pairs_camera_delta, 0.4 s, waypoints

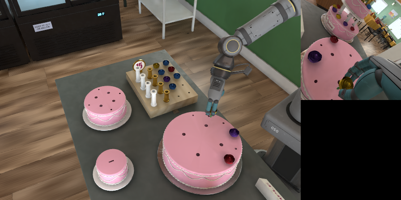R 213 32 883, 2 71 71, -49 62 -61, 23, tips 13 21 104, 20 56 105, 5 57 105. Base. Camera 1571, -2 -71 -70

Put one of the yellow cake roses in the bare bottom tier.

position x=+47 y=+65 z=-66 rotation rx=-0.1 ry=+1.9 rz=+1.9 grip=-15 thumb thumb_x=+1 thumb_y=+13 thumb_z=-3 index index_x=-1 index_y=-6 index_z=-2 middle middle_x=+0 middle_y=-6 middle_z=-2
